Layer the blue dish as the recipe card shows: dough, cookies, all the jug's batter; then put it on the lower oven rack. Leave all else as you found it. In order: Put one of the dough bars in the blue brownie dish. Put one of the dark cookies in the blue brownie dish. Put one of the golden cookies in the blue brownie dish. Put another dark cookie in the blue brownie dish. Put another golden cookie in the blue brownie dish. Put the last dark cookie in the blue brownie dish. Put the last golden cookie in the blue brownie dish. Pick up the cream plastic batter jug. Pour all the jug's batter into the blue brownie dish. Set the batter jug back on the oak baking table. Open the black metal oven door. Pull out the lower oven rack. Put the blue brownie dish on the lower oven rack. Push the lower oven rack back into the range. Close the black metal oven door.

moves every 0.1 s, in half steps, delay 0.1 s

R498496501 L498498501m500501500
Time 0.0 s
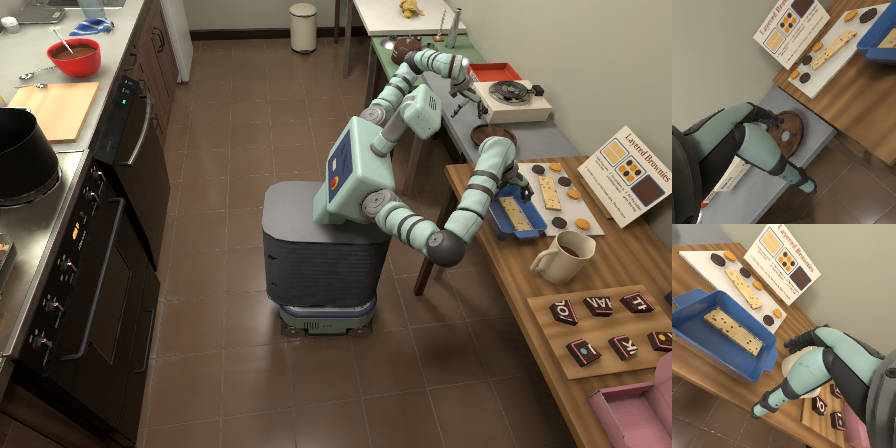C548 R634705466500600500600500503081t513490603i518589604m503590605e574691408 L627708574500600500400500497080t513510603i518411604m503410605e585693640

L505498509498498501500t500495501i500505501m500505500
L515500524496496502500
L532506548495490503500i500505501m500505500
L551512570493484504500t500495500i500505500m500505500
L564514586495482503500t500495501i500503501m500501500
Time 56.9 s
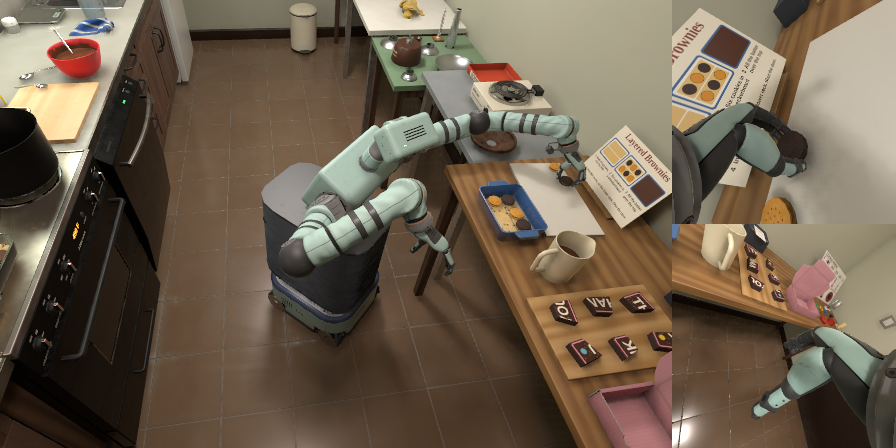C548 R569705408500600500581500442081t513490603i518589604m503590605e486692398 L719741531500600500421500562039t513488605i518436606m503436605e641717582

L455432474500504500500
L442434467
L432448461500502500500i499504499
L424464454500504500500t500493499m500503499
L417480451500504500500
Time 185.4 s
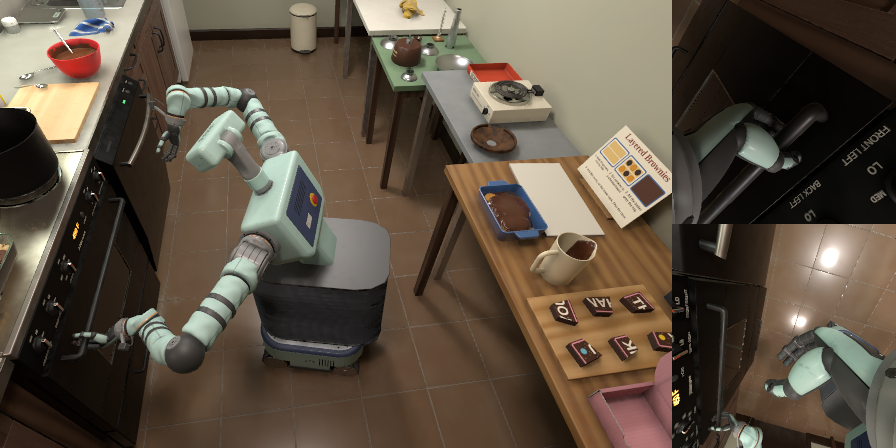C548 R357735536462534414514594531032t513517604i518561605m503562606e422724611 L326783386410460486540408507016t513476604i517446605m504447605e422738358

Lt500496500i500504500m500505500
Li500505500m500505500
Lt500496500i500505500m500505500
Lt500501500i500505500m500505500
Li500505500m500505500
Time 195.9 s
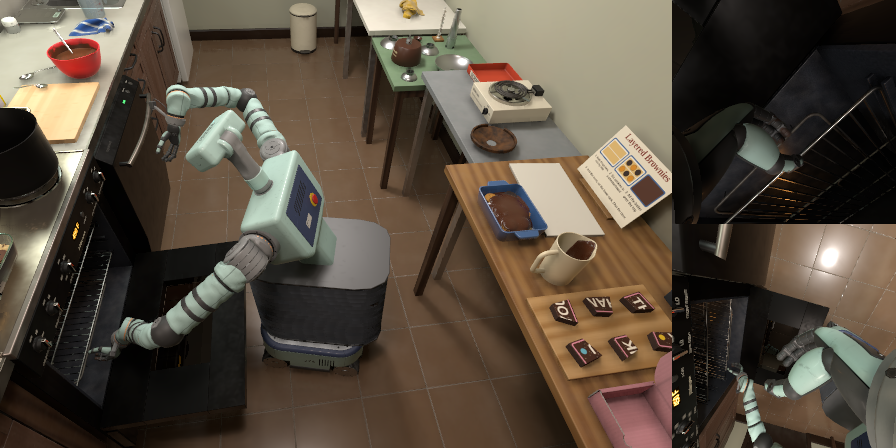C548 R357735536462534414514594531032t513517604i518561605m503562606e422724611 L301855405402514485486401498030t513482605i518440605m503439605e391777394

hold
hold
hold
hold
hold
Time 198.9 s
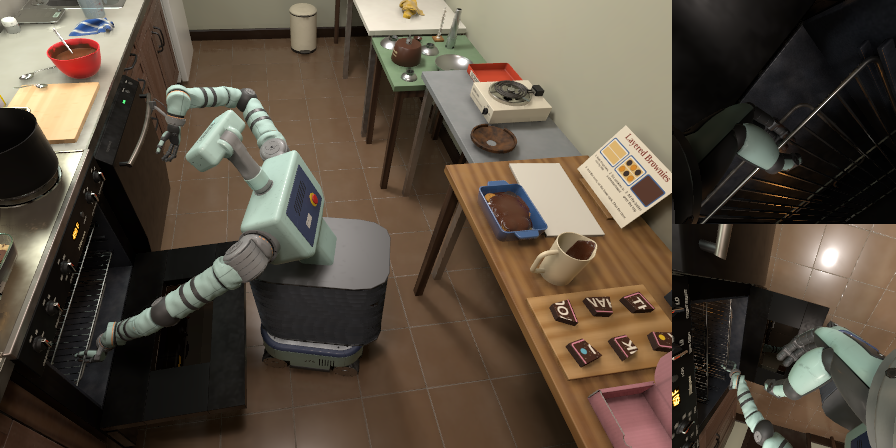C548 R357735536462534414514594531032t513517604i518561605m503562606e422724611 L290858403402514485486401498012t512479604i518455605m503454606e386780409

Lt501488498i500506498m501503498
Lt500496500i500502500m500502500
Lt501493499i500503499m500502499
L507496501t502481493i499510495m500506497
Lt504469486i498518489m501509494
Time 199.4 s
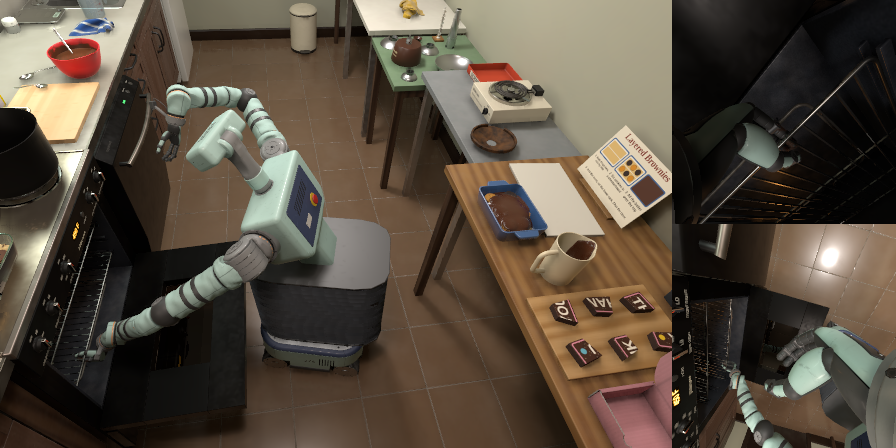C548 R358735537462534414514594531032t513517604i518561605m503562606e422724611 L290857403402514485486401498004t513476604i518460605m503458605e386780409

Lt504467484i497518489m501509495
Lt504467483i496519489m501509495
Lt504467484m500509496
hold
Li498520488
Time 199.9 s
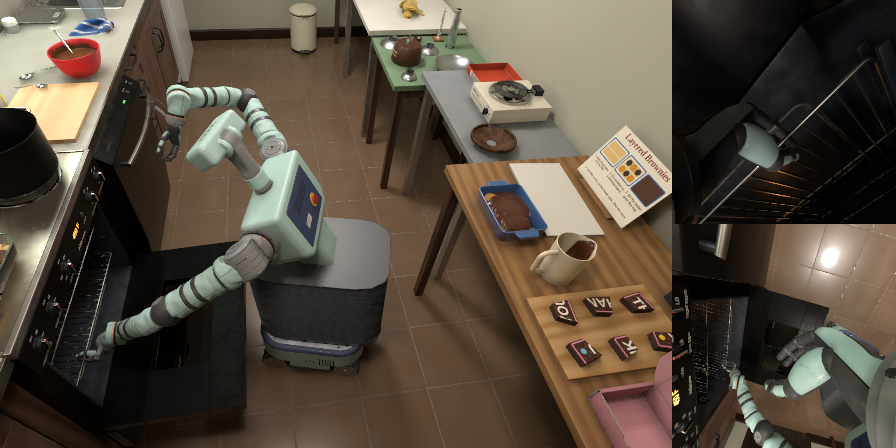C548 R358735537462534414514594531032t513517604i518561605m503562606e422724611 L290857403402514485486401498000t512474604i517461604m504461604e386780409

hold
L512498501
L520498503
L537498505
L557498509
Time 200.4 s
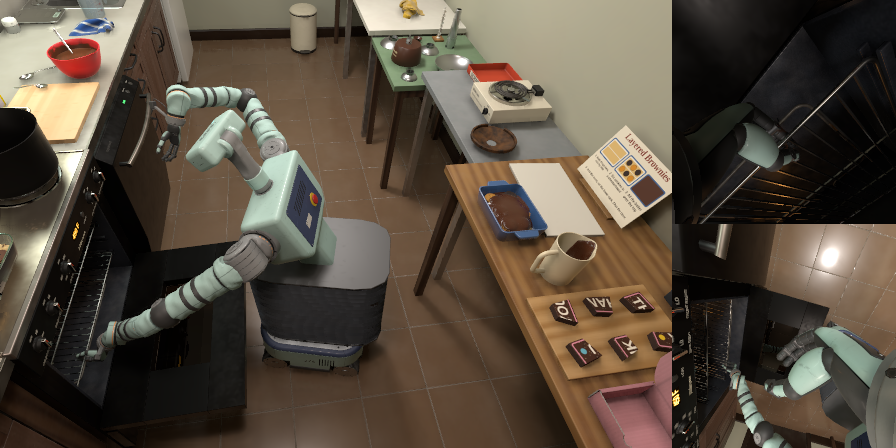C548 R357735537462534414514594531032t513517604i518561605m503562606e422724611 L292857404402514484486401498000t512474604i517462604m505461604e387779403

L575498510e530490432
L591498513e537492433
L599498516t505467483m499509493
L603496515
L606496516
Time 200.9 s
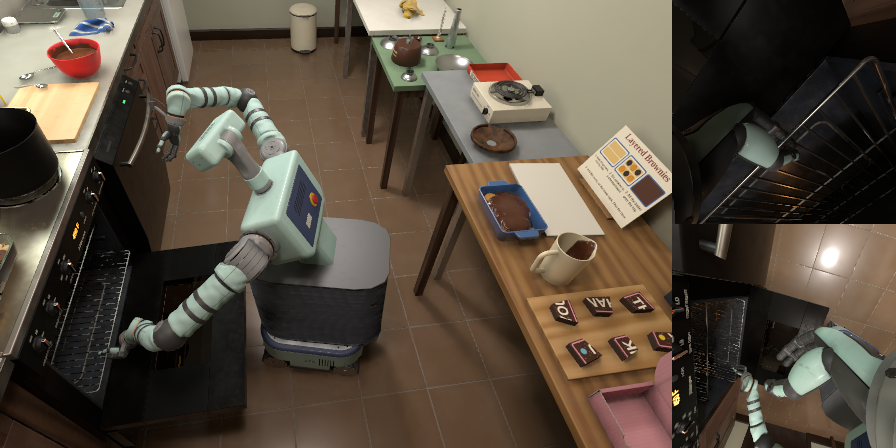C548 R357735536462534414514594531032t513517604i518561605m503562606e422724611 L314857407402514484486401498000t512474604i517461604m505461604e398777384

L606496516
L606496516
L603498515
L593498514
L579498512
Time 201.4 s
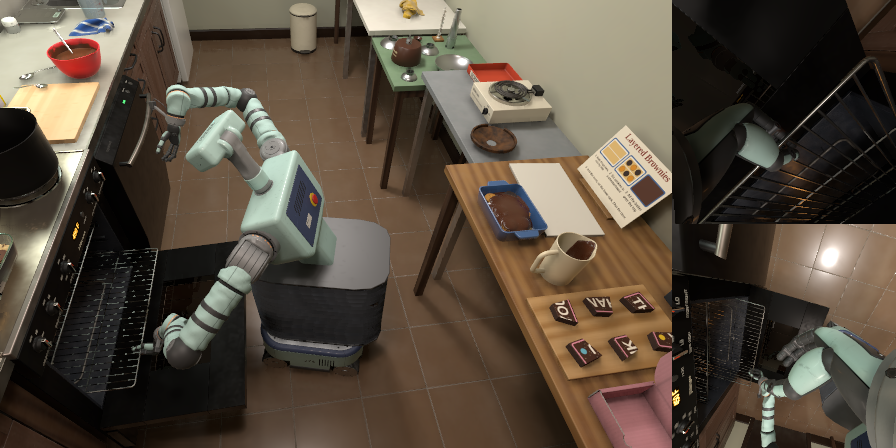C548 R358735536462534414514594531032t513517604i518561605m503562606e422724611 L342857411402514485486401498000t512473604i517461604m505460604e411778374

L559498509
L537498505
L520498503t502483494i499511495m499506497
L510496502t501500500i500501500m500501500
Lt500501500i500499500m500499500
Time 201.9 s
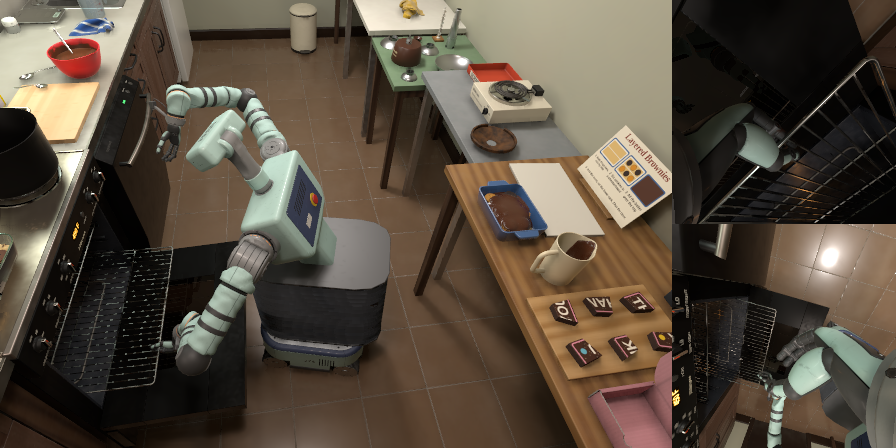C548 R357735536462534414514594531032t513517604i518561605m503562606e422724611 L353857413402514485486401498001t512473604i517460605m504460604e415779372

Lt500501500i500499500m501499500
Lt500501499i500497500m500498499
Lt500502499i500497499m500497499
Lt500507500i500485500m501488500
Lt500505501i500486498m500488501
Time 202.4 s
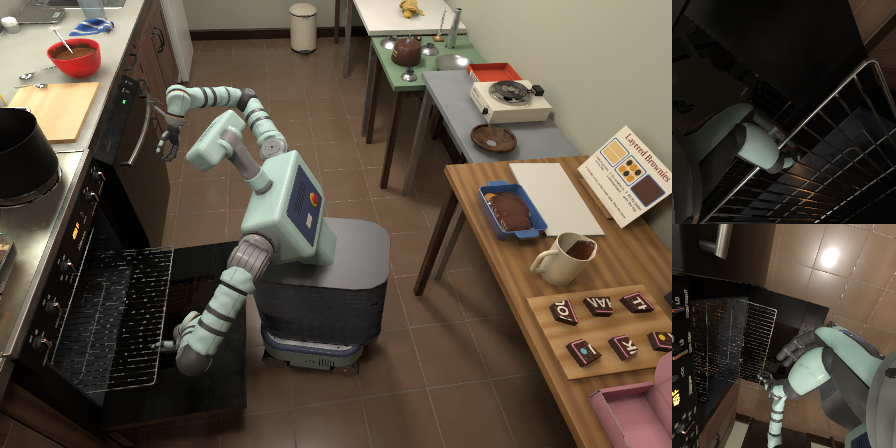C548 R358735536462534414514594531032t513517604i518561605m503562606e422724611 L353857413402514485486401498007t512477603i517458605m504456604e415779372

Lt500501501i500486500
Lt500497501i500495501m499496501
hold
hold
Lm499499500
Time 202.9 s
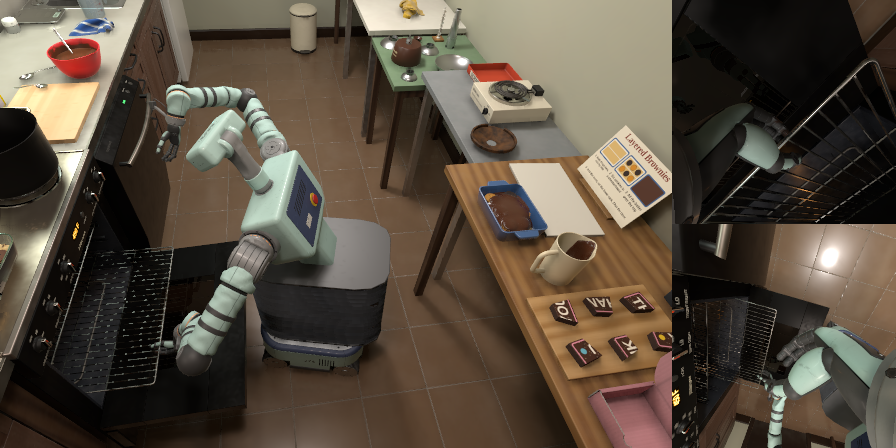C548 R357735536462534414514594531032t513517604i518561605m503562606e422724611 L353857413402514485486401498021t512478605i517444605m504445605e415779372

hold
hold
hold
hold
L500498500
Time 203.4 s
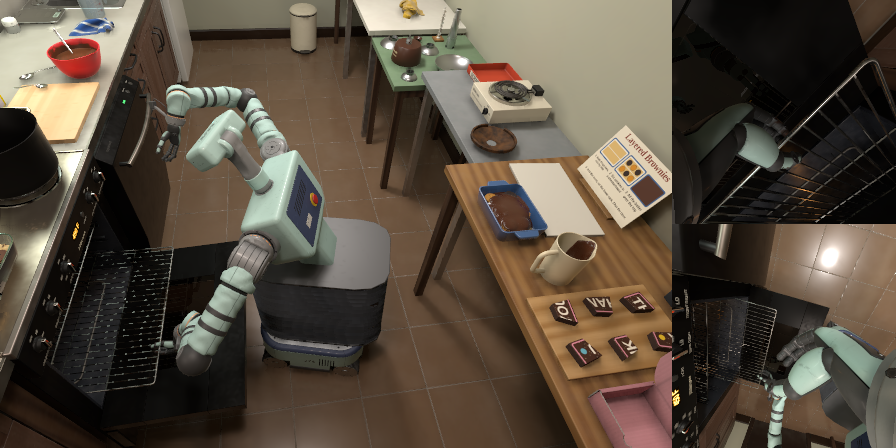C548 R357735536462534414514594531032t513517604i518561605m503562606e422724611 L353857413402514485486401498020t512477605i517444605m503444605e415779372

hold
hold
R507488496502506499500 L510494502
R514476488501512497500 L522492504
R521462480501522497500 L537484505
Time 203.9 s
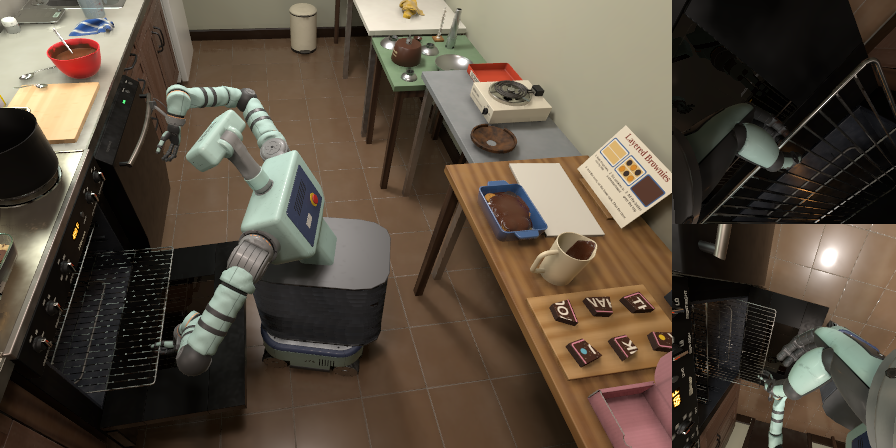C548 R358733536459535416516594531032t513517604i518561605m503562606e422723611 L355857414402514485486401498020t512477605i517444605m503444605e416779372

R527452474504530498500 L547472507e510490488
R531446470504534498500 L542452507503500501500
R531444468502536499500 L529432512506502503500t500502500i500498500m500498500
R529444469499538503500 L505416522515506510500t500506500i500494500m500494500
R528448472497536504500 L481408533524510515500
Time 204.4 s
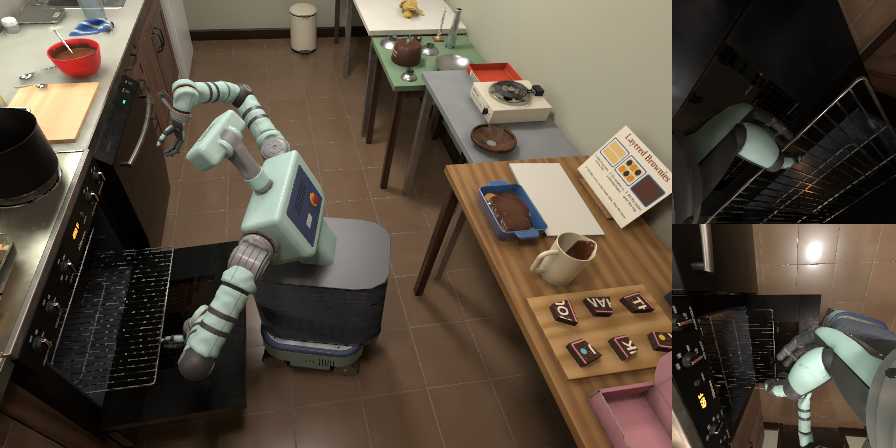C548 R365720529436537433526593527032t513517604i518561605m503562606e417714605 L364844417402513487488401494022t512478605i517443605m503443605e419772366

R523460479497528504500 L463404542533514519500
R515474485497518504500 L456404548539518522500
R508488494498508501500 L456404553539522522500
L458402554538526521500
R503498501500500500500 L466398552535528520500
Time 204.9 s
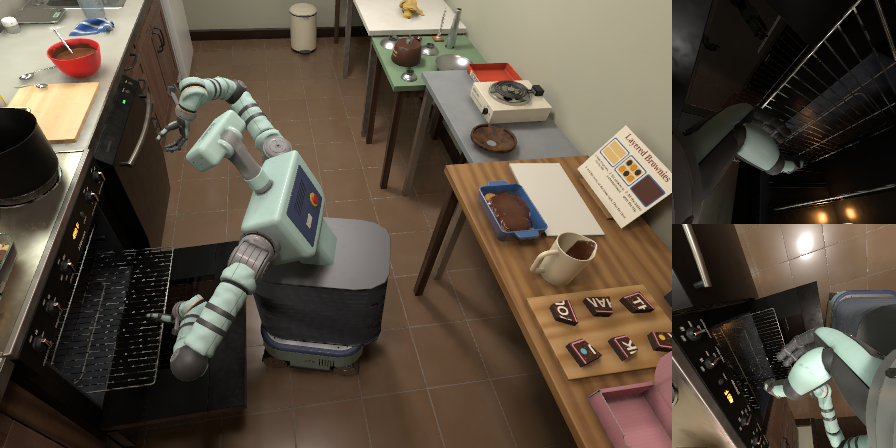C548 R368713525423534446528594520032t513517604i518561605m503562606e414710601 L353818430400497504501407462032t512483605i517438605m503438605e417758362

L474396553533530519500e494454494
R503496501 L479396554530534518500
L485394553525538518500
L492394549522540516500
L498394548519540515500
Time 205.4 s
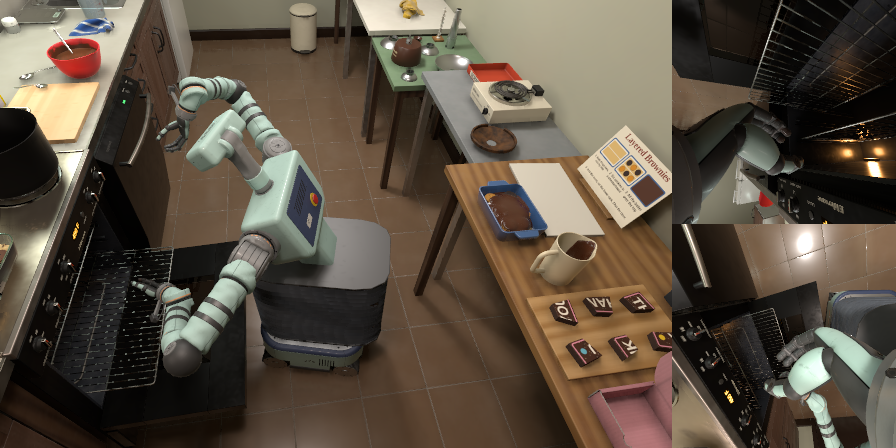C548 R368713525423534446528594520032t513517604i518561605m503562606e415709601 L347789445408476531499422437032t512483605i517438605m503438605e418746360

L506398546515540515500
L512404544509540513500
L515412537504540512500
L517418532501538511500
L523418526498536513500
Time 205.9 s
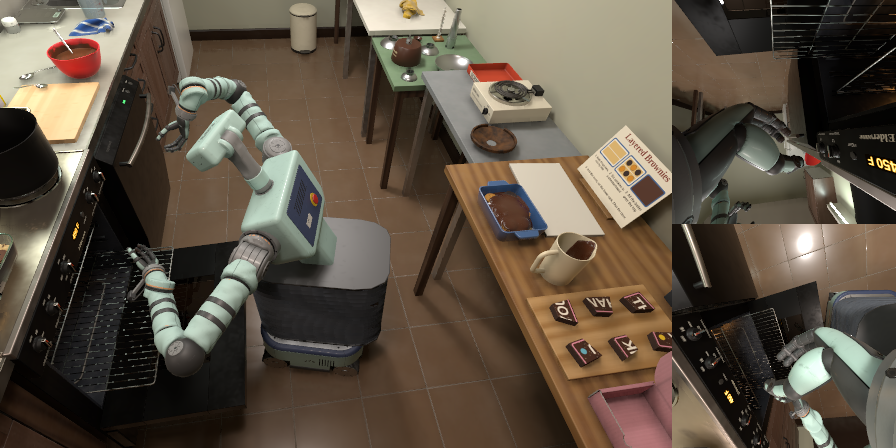C548 R368713525423534446528594520032t513517604i518561605m503562606e415709601 L351763458429463560482427434032t512483605i517438605m503438605e421751359

L530414527493538513500
L539410527484542513500
L547406525473546514500
L552406518463542515500
L554410508456536514500
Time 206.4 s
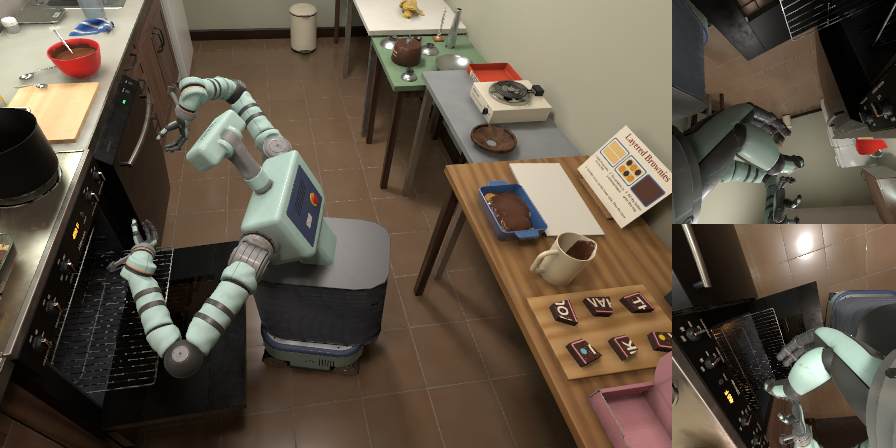C548 R368713525423534446528594520032t513517604i518561605m503562606e415709601 L361739466462470587469415457032t512483605i517438605m503438605e415743361

L549420494451524515500
L543430486447512515500
L537436476447496515500
L533440469448484514500
L533446464453474514500
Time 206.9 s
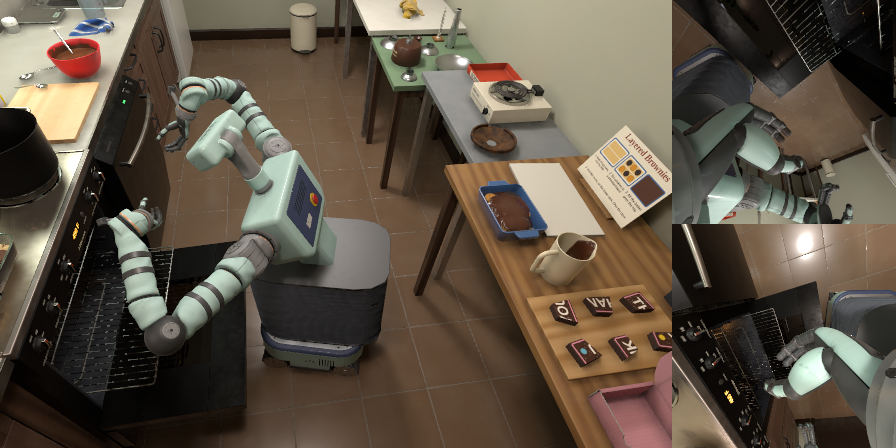C548 R368713525423534446528594520032t513517604i518561605m503562606e415709601 L373721463473512596478403506032t512483605i517438605m503438605e411722365

L529454464461468512500
L521466471472472508500
L515480481482480505500
L509490491492490502500
hold
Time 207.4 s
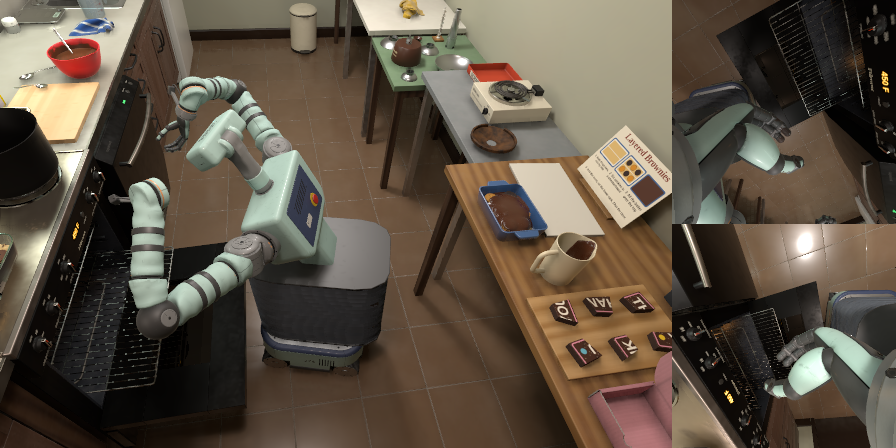C548 R368713525423534446528594520032t513517604i518561605m503562606e415709601 L378713454450534580482406529032t512483605i517438605m503438605e409714369

hold
hold
B500500496
B501499491
B501499484
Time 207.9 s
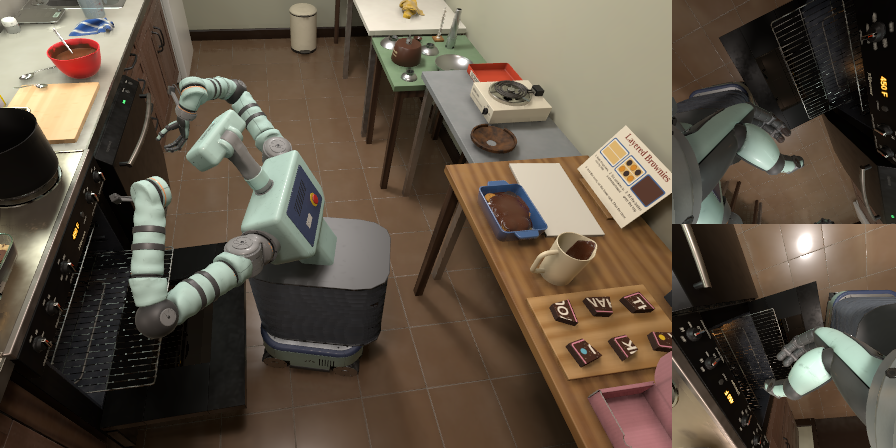C548 R369712526423534446528594520032t513517604i518561605m503562606e416709603 L378713455451534580482406529032t512483605i517438605m503438605e408714370

L502498504498500501500 B501499478
B502498472
B502498466
B502498460
B503497454
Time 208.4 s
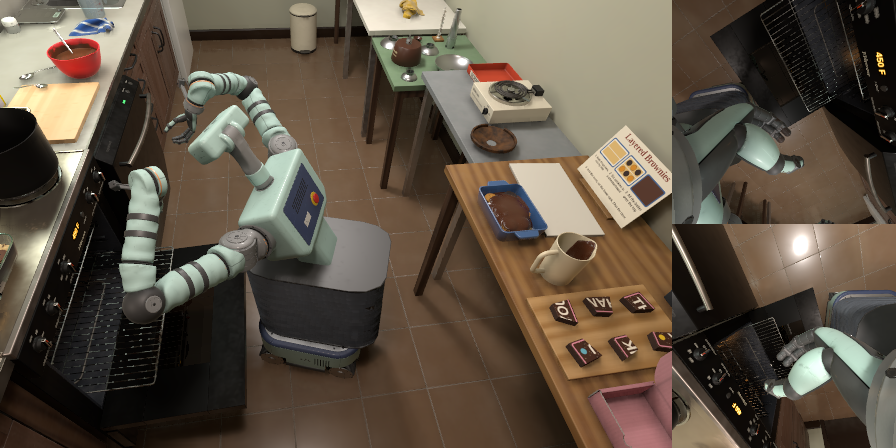C548 R373713540418534455530594516032t513517604i518561605m503562606e430709612 L375713469460535585485406531032t512483605i517438605m503438605e394714383

B503497449
B503497444
B504496439
B504496435
B504496432
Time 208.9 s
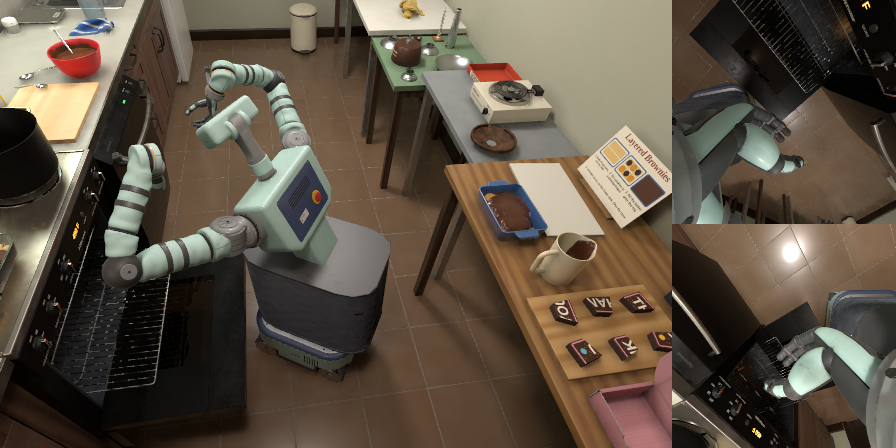C548 R386712567410534474533594510032t513517604i518561605m503562606e459709626 L373713497479535591492406534032t512483605i517438605m503438605e372714410

B504495428
B504495425
B504495423
B505495421
B505495419
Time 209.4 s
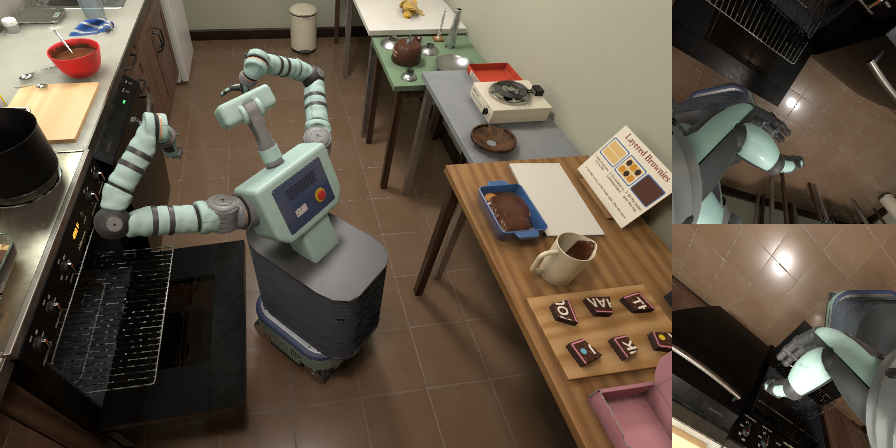C548 R413712598406534500534594500032t513517604i518561605m503562606e500709634 L380713535506535594502406535032t512483605i517438605m503438605e354714452

B505495418
B505495418
B504495418
B504495418
B505495420
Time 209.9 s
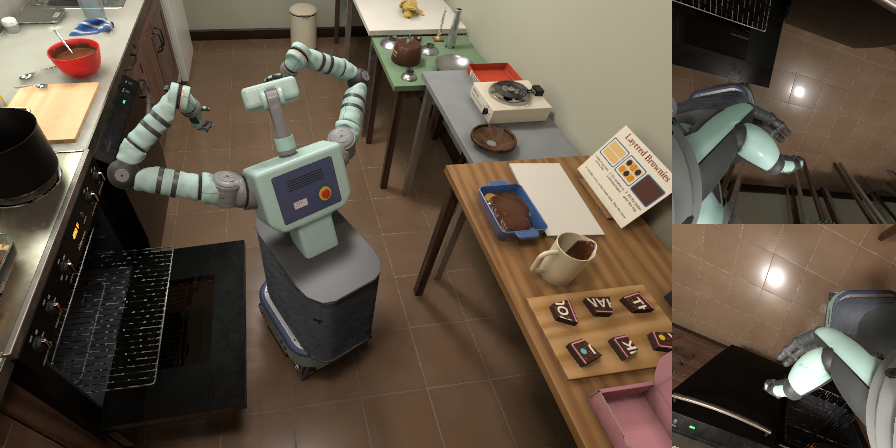C548 R451713622411534530533594489032t513517604i518561605m503562606e545709628 L400713572535535587513406532032t512483605i517438605m503438605e349714502

L501496497 B505495421
B504495423
B504496425
B504496429
B504496432
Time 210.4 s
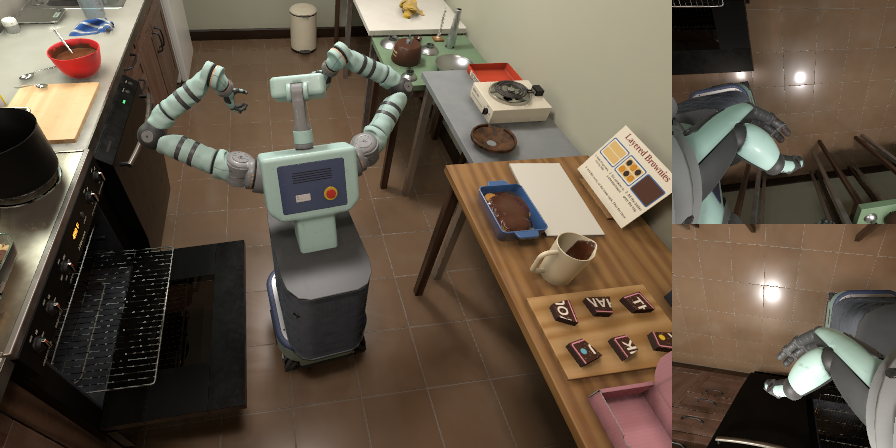C548 R493712632424534555528594480032t513517604i518561605m503562606e583709610 L429713599560535573522406527032t512483605i517438605m503438605e359714547

B504496436
B504496440
B503496445
B503497450
B503498456
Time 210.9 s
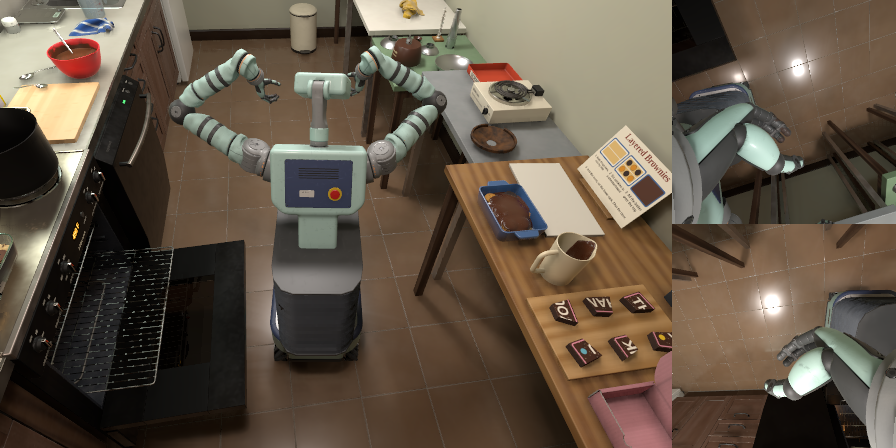C548 R526713631439534571522594474032t513517604i518561605m503562606e608709589 L456713614575535557528406521032t512483605i517438605m503438605e376714579

B502498461
B502498466
B502498473
B501498479
B500499485
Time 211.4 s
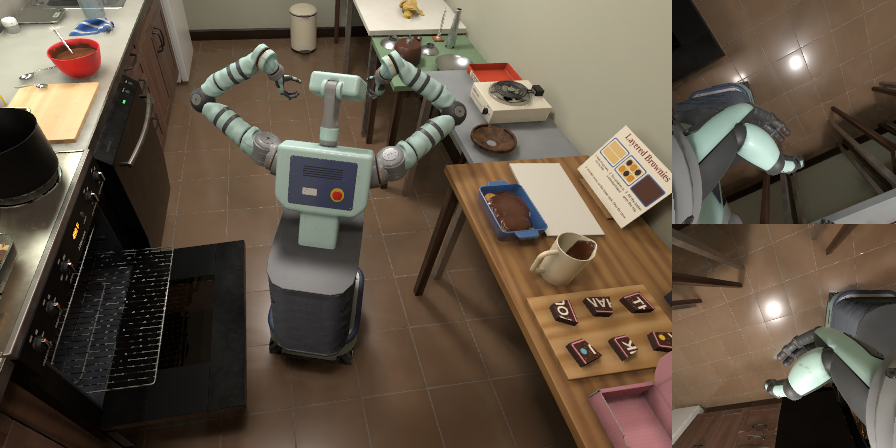C548 R544713627449534579518594471032t513517604i518561605m503562606e619709576 L473713620582535546530406517032t512483605i517438605m503438605e387714594

B500500492
B501500497
B501500496
B500501490
B501501482
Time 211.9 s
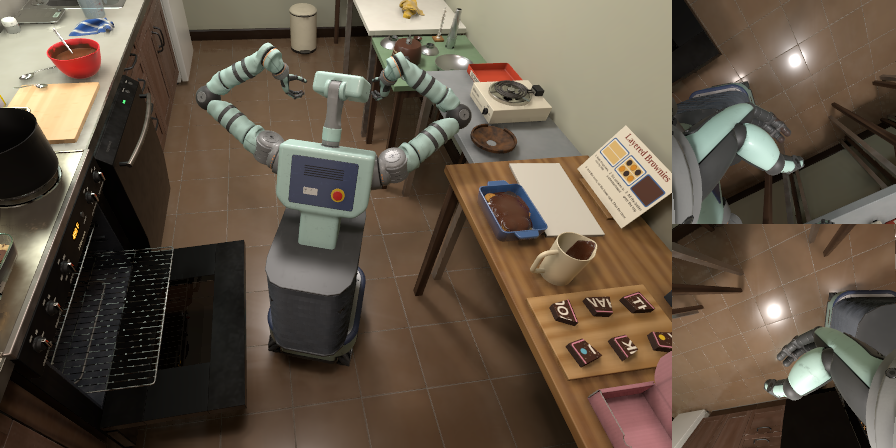C548 R548713626452535580518594470032t513517604i518561605m503562606e621709573 L477713621583535544531406516032t512483605i517438605m503438605e390714597

B501502476
B501502470
B502502464
B503503459
B503503453
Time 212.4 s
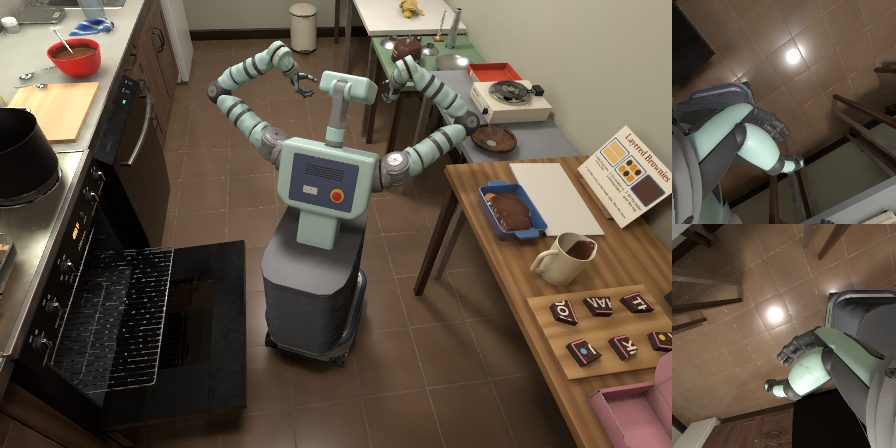C548 R561712620461534586514594469032t513517604i518561605m503562606e628709558 L489713623588535534532406512032t512483605i517438605m503438605e402714611

B503503447
B503504443
B503504439
B504504434
B504504430
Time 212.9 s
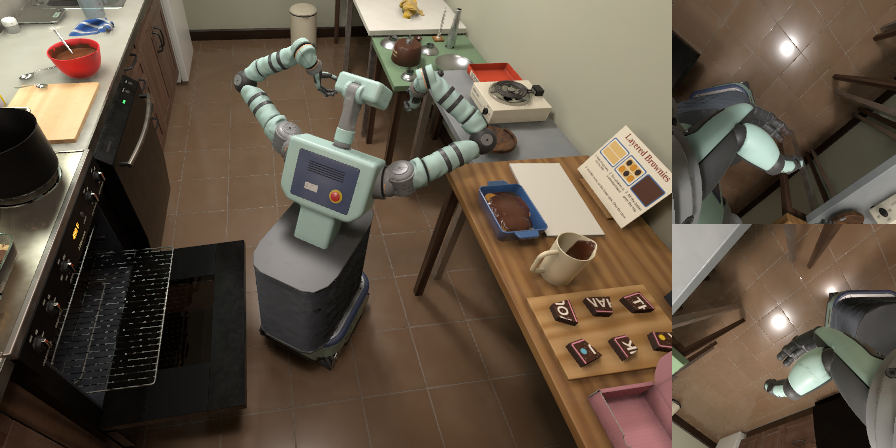C548 R584712605481534592507594466032t513517604i518561605m503562606e636709529 L515713624593535514534406505032t512483605i517438605m503438605e428714632

B504504427
B504505425
B504505422
B504505420
B505505419
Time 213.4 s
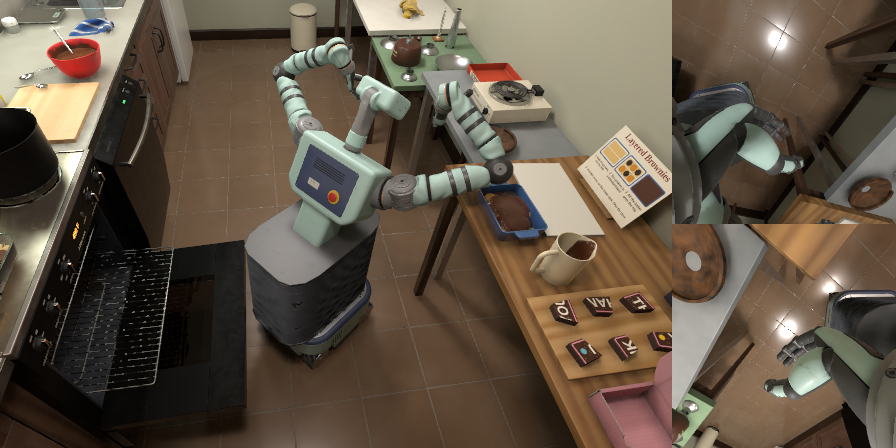C548 R608712579508534594497594466032t513517604i518561605m503562606e636709490 L548713617593535486534406495032t512483605i517438605m503438605e467714650

B505505418
B505505418
B505505418
B504505418
B504505420
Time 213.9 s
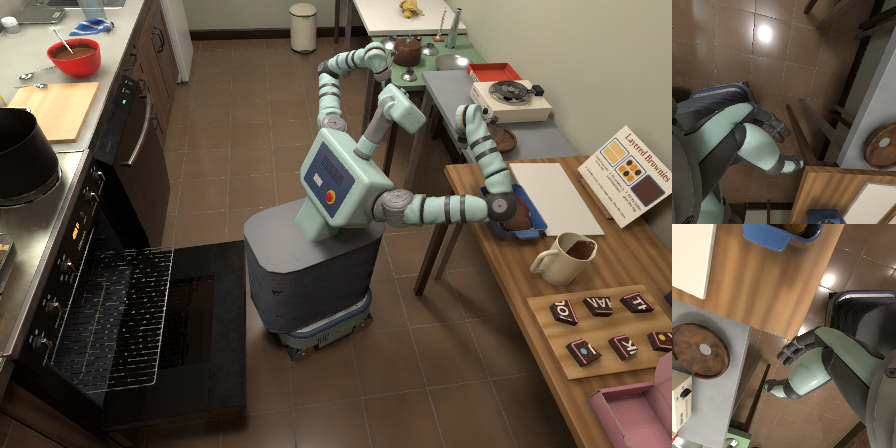C548 R625713543537534586486594469032t513517604i518561605m503562606e623709450 L580713598584535458531406484032t512483605i517438605m503438605e514714655

B505505422
B505505423
B504505426
B504504429
B504504433
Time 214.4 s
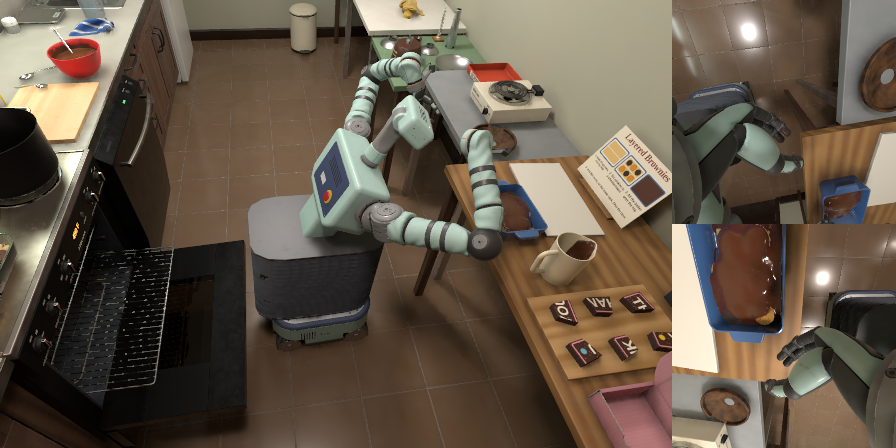C548 R630713506561534571477594474032t513517604i518561605m503562606e601709418 L603713573567535435525406476032t512483605i517438605m503438605e556714647

B503504437
B503504441
B503503445
B503503450
B502503456
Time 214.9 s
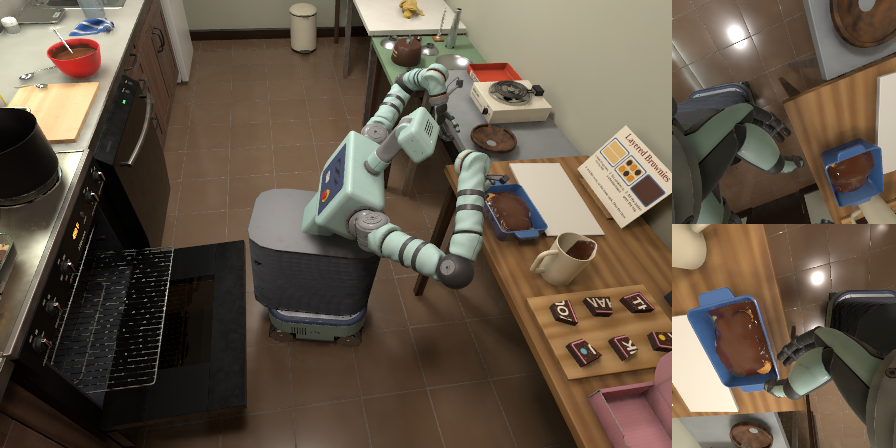C548 R625712478576534555472594480032t513517604i518561605m503562606e578709399 L615713548550535421519406471032t512483605i517438605m503438605e586714632

B502503462
B502502468
B501501474
B501501479
B501501486
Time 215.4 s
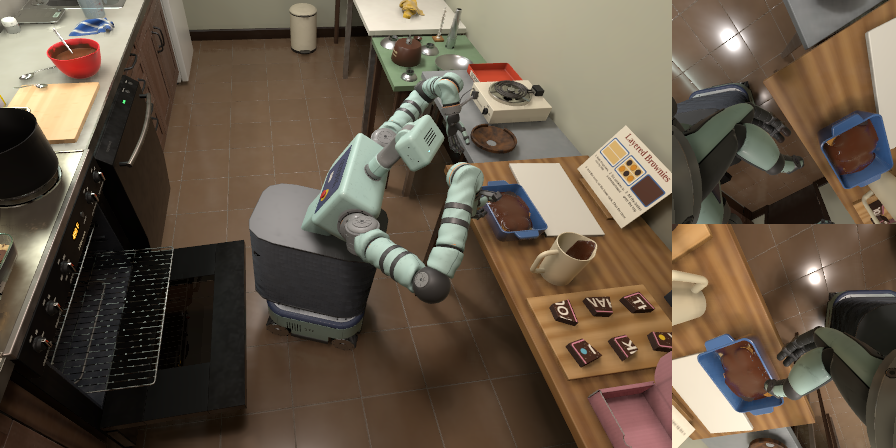C548 R620713463583534545470594484032t513517604i518561605m503562606e564709392 L619713534540535415515406469032t512483605i517438605m503438605e599714622

B501501493
hold
hold
hold
hold
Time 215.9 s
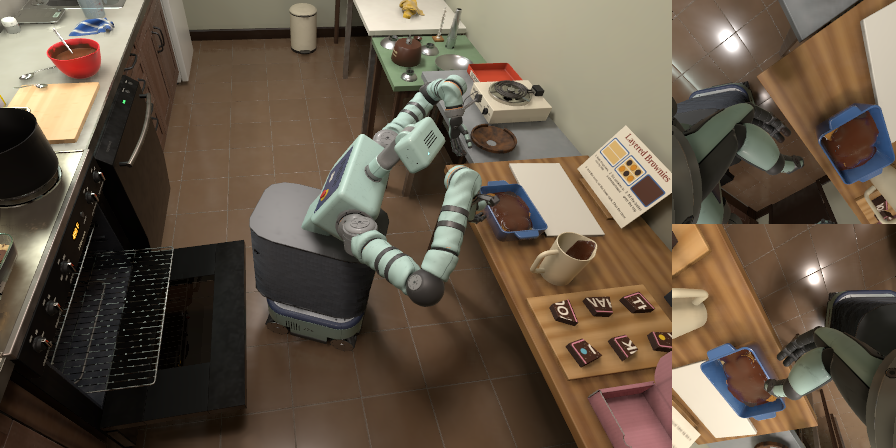C548 R620713460583534543469594484032t513517604i518561605m503562606e563709391 L619713532538535414514406468032t512483605i517438605m503438605e601714621

hold
R508500498 L508500498
R521506493 L521506493
R541514487 L541512487
R559518483 L557518483
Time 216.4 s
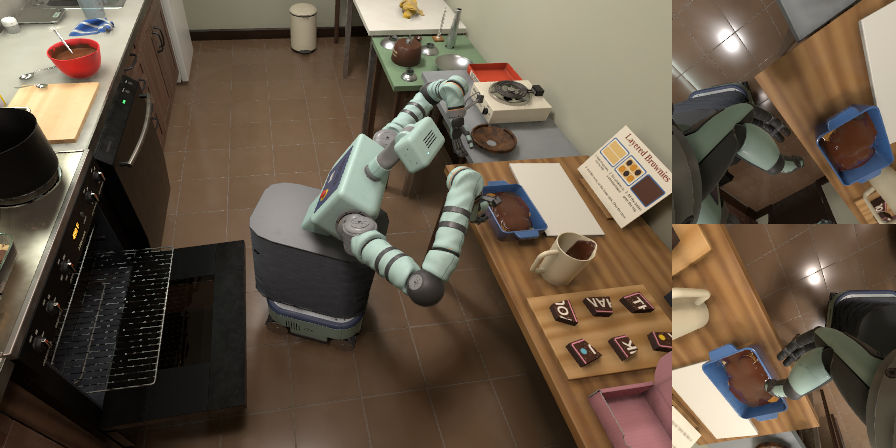C548 R623714460583535543469594484032t513517604i518561605m503562606e564711391 L623714531538535414514406468032t512483605i517438605m503438605e603715619

R573522479 L571522480
R577524479 L577524479
R570522479 L569522481
R556516482501502497500 L555516484
R536508488 L537508489
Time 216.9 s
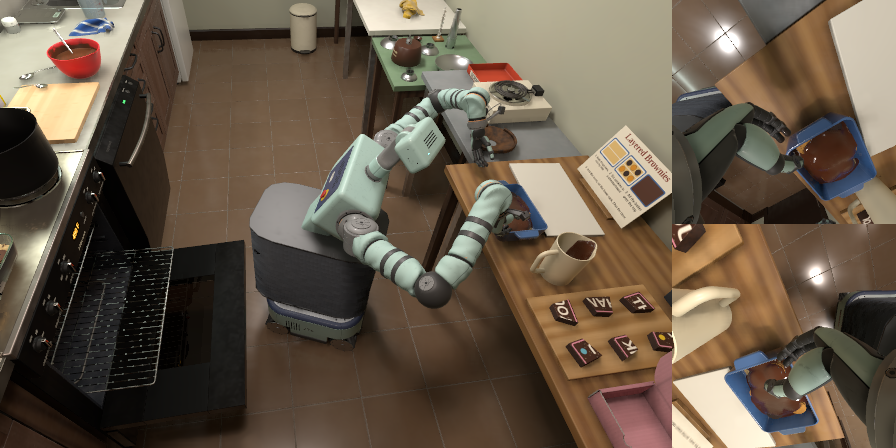C548 R643721454583535543469594484032t513517604i518561605m503562606e570715394 L643721526537535414514406468032t512483605i517438605m503438605e610719614

R520504494 L520504494
R510502497 L510502497
R505500497 L505500497
R502498499
L497498499
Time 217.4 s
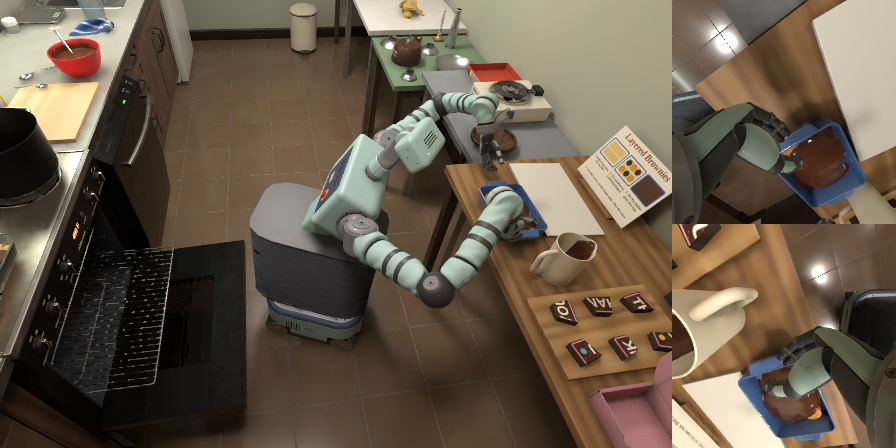C548 R648723452584534543470594485032t513517604i518561605m503562606e572716394 L648723524538535414514406468032t512483605i517438605m503438605e612720612

hold
hold
hold
hold
R497504499t500501500m500499499 L498504501t500499500i500501500m500501500
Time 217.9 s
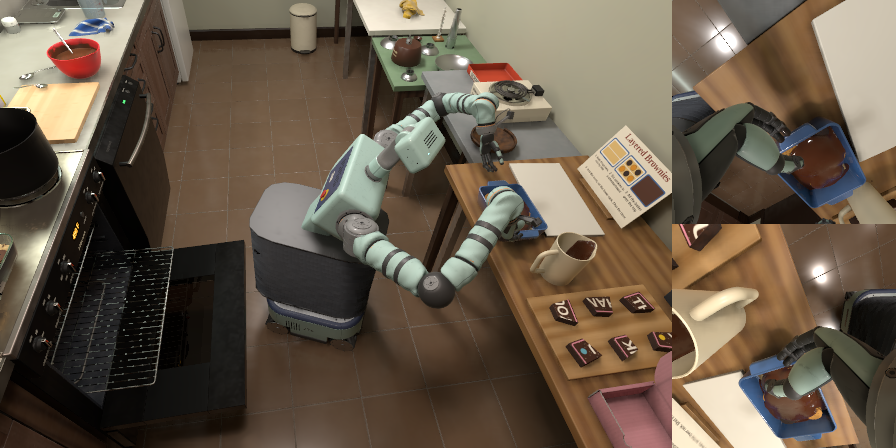C548 R649723453584534543470594485032t513517604i518561605m503562606e572716394 L648723524538535414514406468032t512483605i517438605m503438605e612720612

R498514501 L498512501
R498524501m500499500 L498524501
R496532502 L498534501
R496536502 L498536501
R498536501t500502500i500498500m500497500 L498534501t500497500i500503500m500502500
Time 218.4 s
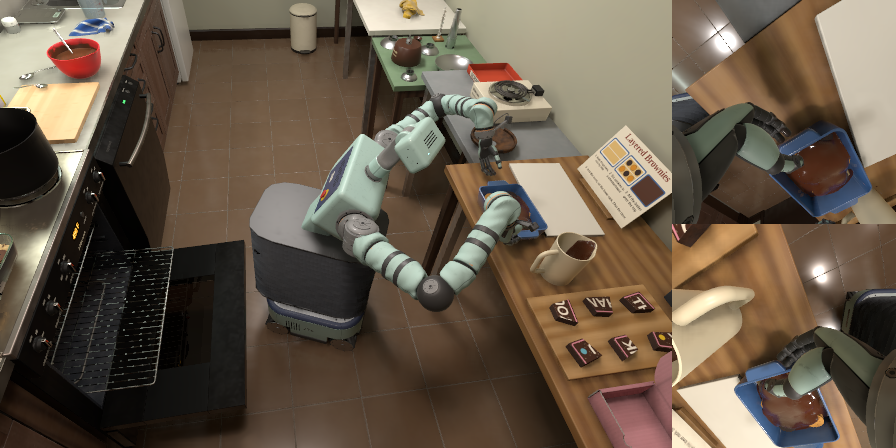C548 R648729453584534543470594485030t513518604i518561605m504561605e571721393 L648730524538534414514406468030t512482605i517439605m503439605e611724615

R504530503t500503500m500499500 L499528498t501494499i500504499m500501500
R510520506t501514497i500491498m500495498 L501520493t501484496i500510498m500505499
R520510512t499500500i500499500m500499500 L504512486t500496499i500502500m500501500
R529504516t501511498i500493499m500495499 L506506481t501490498i500506499m500504499
R532500517t499495501i500502501m500501501 L506500481t500507502i500496501m500500501
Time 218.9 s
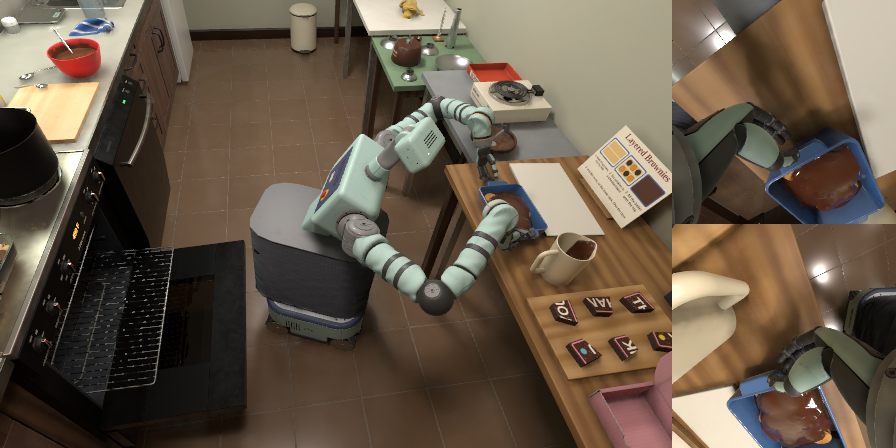C548 R652736455584534543470594485019t513525603i518556604m504557605e575723395 L649736522538535414514406468016t513472603i517446605m503443605e612726614

R528498515 L506496481
R520496512 L505496484t499509502
R513496507t500497501 L502496490t499504500
R505496504
hold
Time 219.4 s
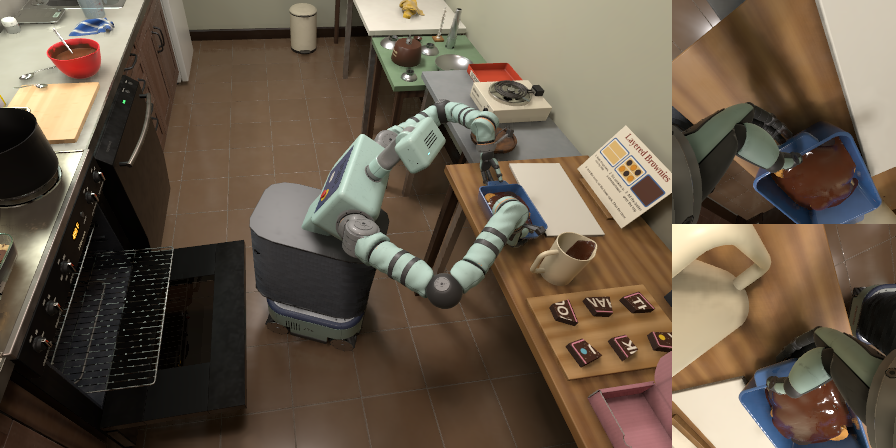C548 R659737458584534543469594485024t513521604i518557605m504558605e579723399 L651736518538535414514406468024t513479605i517442605m503443606e615726610

hold
Rt500503500i500498500m500497500 Lt500497500i500503500m500503500
Rt500506500i500496500m500495500 Lt500495500i500505500m500506500
Rm500495500
Rt500505500i500496500m500495500 Lt500496500i500505500m500506500
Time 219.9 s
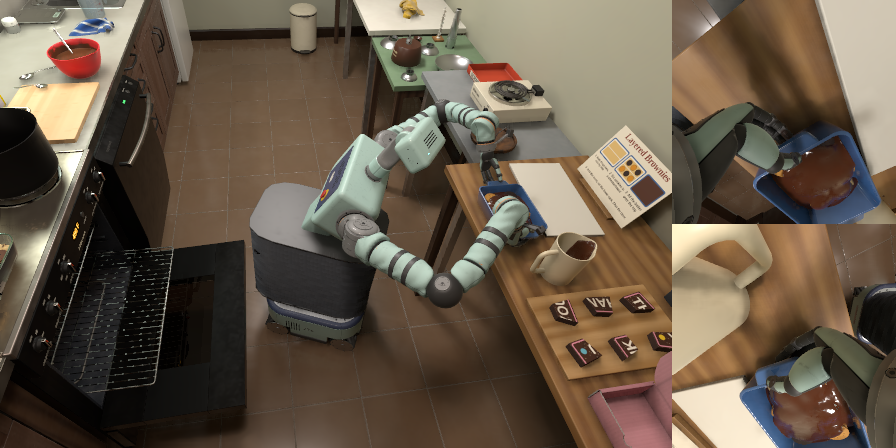C548 R659736458584534543470594485017t513525605i518555605m504554605e579723399 L651736518538535414514406468018t512476604i517446605m503446606e615726610

Rt500505500i500496500m500495500 Lt500496500i500505500m500506500
Rt500504500i500496500m500495500 Li500505500m500506500
Rt500501500i500496500m500495500 Lt500496500i500505500m500506499
Rt500499500i500496501m500494500 Lt500496500i500506500m500501499
Ri500496500m500499499 Lt500499500i500502500m501503499
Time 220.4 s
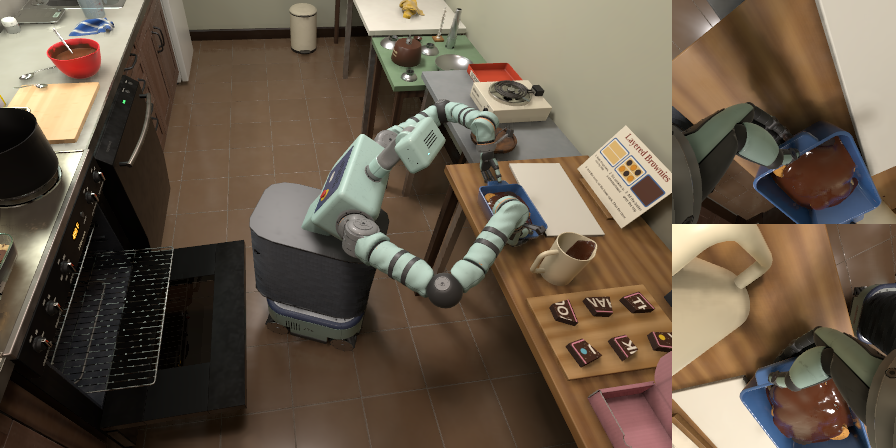C548 R659736458584534543470594485008t513528605i518549605m504549606e579723399 L651737518538535414514406468007t513472604i517452606m503452606e615726611

Ri500494500 Lt501487496i500509496m501507497
Rt501508498i500495498m500495498 Lt503475488i499517491m501512494
Rt502521492i499487494m500491496 Lt505468482i498523487m501515492
Rt503527488i498483491m500489495 Li498522488
Rm501489495 Lt504469483i498523488m502515492
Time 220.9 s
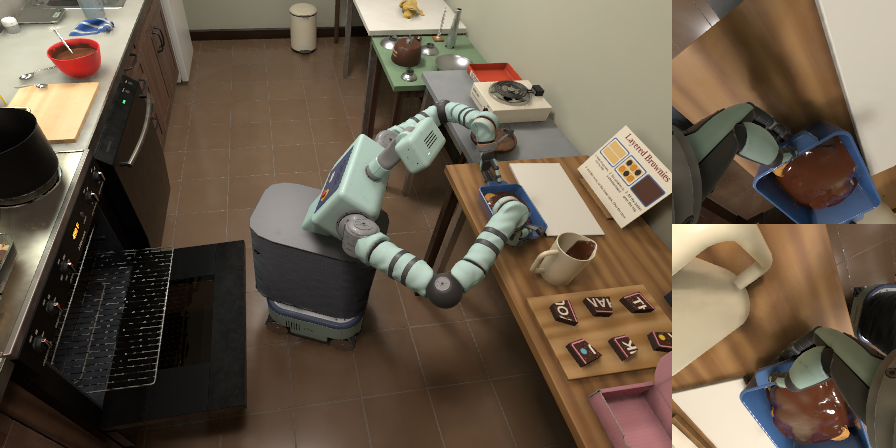C548 R659737458584534543470594485005t512530604i518546605m503547606e579723399 L651736518538535414514406468003t513469604i518453605m501453606e615726611

Rt504526488i497483492
Rt504525489i495484492
Rt503527487i495482491m500489495
Rt504530484i495479489m499487493
Rt503529485i496480489
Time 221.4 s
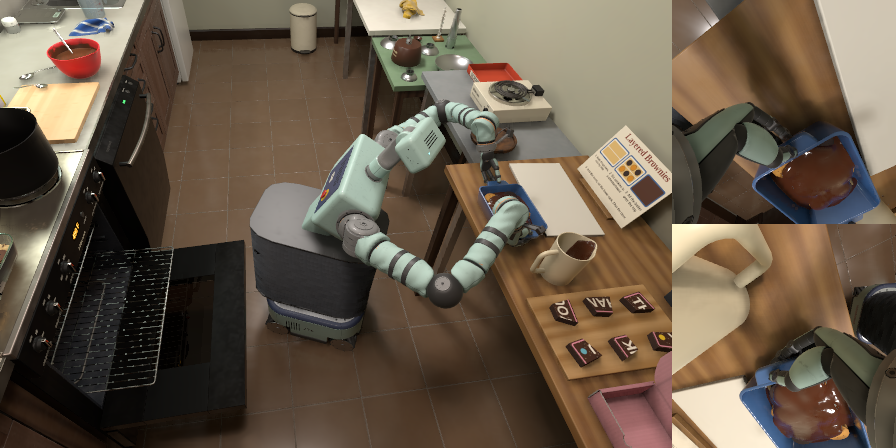C548 R659736458584534543470594485004t513531604i519546606m505547606e579723399 L651736518538534414514406468003t512469604i517453605m500453606e615726611

R496496500t504525488i498482491m501489494
Rt507529486i499481490m504488494
Rt508532483i498479489m503487493
Rt505525488i498482491m501489494
Rt504523490i499483492m500489495
